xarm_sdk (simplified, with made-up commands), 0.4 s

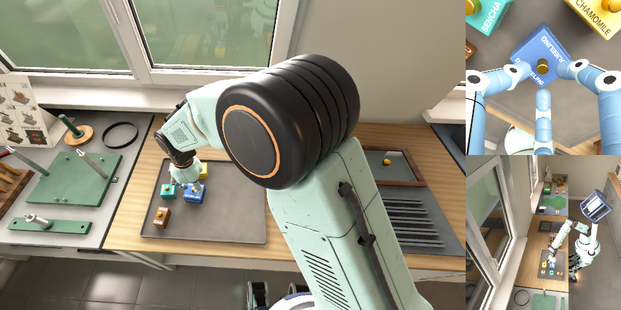R 356 369 89, 0 0 -100, 24 -97 0, 30, tips 0 -23 146, 20 12 146, -20 11 147. Base. Head 3 54. Camera 46 214 709, 58 3 -81, 5 -100 0
arm.set_servo_cartesian([356.4, 368.7, 89.1, 179.9, 0.1, 13.8])
arm.set_gripper_position(179)
arm.move_thumb(0.0, -23.1, 146.5)
arm.move_index(20.1, 11.7, 146.5)
arm.move_middle(-19.6, 11.2, 146.6)
base.move(0.0, 0.0, 0.0)
head.move(2.9, 54.3)

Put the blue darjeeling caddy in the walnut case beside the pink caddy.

arm.set_servo_cartesian([356.2, 368.9, 68.2, 180.0, 0.0, 13.8])
arm.set_gripper_position(121)
arm.move_thumb(0.0, -18.1, 146.5)
arm.move_index(16.1, 9.7, 146.5)
arm.move_middle(-15.6, 9.2, 146.6)
